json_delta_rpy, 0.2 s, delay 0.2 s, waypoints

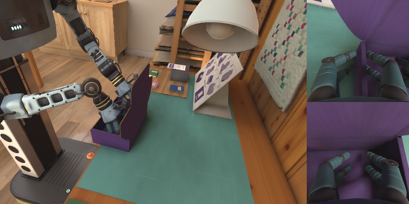R 460 -37 733, 58 -3 -81, -6 -100 0, 33, tips 18 -25 131, 19 24 131, -19 25 131, -19 -25 131. L 468 121 752, 73 -16 -66, -2 -98 21, 15, tips 19 20 128, 19 -11 127, -19 -15 127, -19 15 128. Base. Camera 642 -495 1246, -14 79 -59, 97 22 7

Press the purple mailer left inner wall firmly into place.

{"right": {"position": {"x": -0.2, "y": -1.0, "z": -10.0}, "rotation": {"roll": 0.4, "pitch": -0.2, "yaw": 0.1}, "thumb": {"thumb_x": 0.0, "thumb_y": 0.2, "thumb_z": 0.0}, "index": {"index_x": 0.0, "index_y": 0.3, "index_z": 0.1}, "middle": {"middle_x": 0.0, "middle_y": 5.3, "middle_z": 1.7}, "ring": {"ring_x": 0.0, "ring_y": -1.2, "ring_z": 1.2}}, "left": {"position": {"x": -11.7, "y": -2.7, "z": 30.0}, "rotation": {"roll": -0.1, "pitch": -7.3, "yaw": 7.8}, "grip": 0.21, "thumb": {"thumb_x": 0.0, "thumb_y": 2.2, "thumb_z": 2.1}, "index": {"index_x": 0.0, "index_y": -6.1, "index_z": 3.0}, "middle": {"middle_x": 0.0, "middle_y": -3.0, "middle_z": 3.0}, "ring": {"ring_x": 0.0, "ring_y": 3.0, "ring_z": 2.7}}, "base": {"forward": 0.2, "left": -0.7, "turn_left": 0.0}}
